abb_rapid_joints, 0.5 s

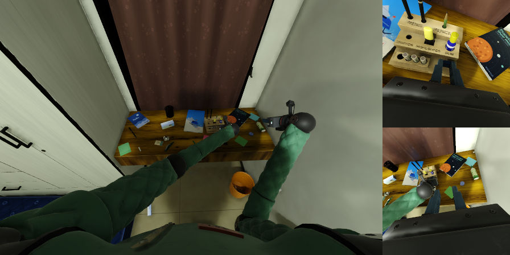R joints 9 -1 28 128 22 -95 -28, 665 -436 358, 73 10 -68, 14 -99 0, 29. L joints 39 -15 -58 46 -21 -60 76, 889 -272 55, 74 10 -67, 14 -99 1, 17. Torso joints 916. Base. Camera 138 -5 912, 65 0 -76, -1 -100 0
T_ROB_R: MoveAbsJ [8.9,-1.0,28.5,127.9,22.0,-94.6,-27.7], vmax, fine, tool0;
T_ROB_R: g_MoveTo 29.4;
T_ROB_L: MoveAbsJ [39.0,-14.5,-58.0,45.6,-21.2,-60.0,76.0], vmax, fine, tool0;
T_ROB_L: g_MoveTo 17.5;
Set_torso [916.2];
Set_base [0.0,0.0,0.0];

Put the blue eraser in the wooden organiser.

T_ROB_R: MoveAbsJ [9.1,-0.9,28.5,127.7,22.0,-94.6,-27.7], vmax, fine, tool0;
T_ROB_L: MoveAbsJ [39.1,-15.0,-58.0,44.2,-21.0,-59.2,76.1], vmax, fine, tool0;
T_ROB_L: g_MoveTo 0.0;
